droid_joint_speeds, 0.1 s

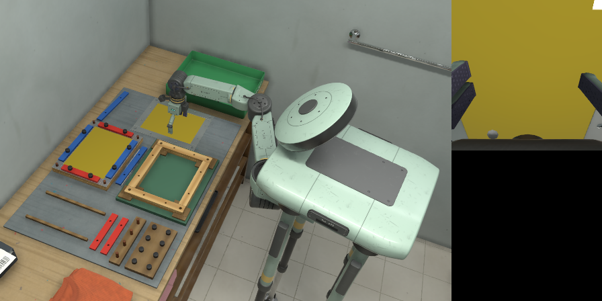R joints 62 103 -98 75 -76 86 1, 784 -257 10, 1 -1 -100, -19 98 -1, 120. Torso joints 572. Base. Camera -70 1006 1457, 29 -63 -72, -85 -51 10

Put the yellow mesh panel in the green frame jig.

[0.44, 0.07, 0.06, 0.57, 0.02, -0.08, 0.12, 0.00, 0.000, 0.000, 0.000, 0.00]
